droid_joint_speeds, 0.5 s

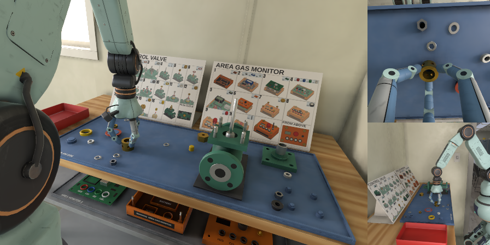R joints -16 21 119 -4 32 -41, 386 120 899, -1 1 -100, 50 87 0, 34, tips 0 -25 146, 22 13 146, -21 12 146. Torso joints 270. Base. Camera -106 -242 1238, 86 30 -41, 36 -93 6

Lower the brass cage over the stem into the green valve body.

[0.07, -0.19, -0.02, 0.03, 0.20, -0.11, 0.87, 0.000, 0.000, 0.000, -0.003, 0.000, -0.002, 0.000, 0.000, 0.000, 0.000, 0.000, 0.000, 0.000]
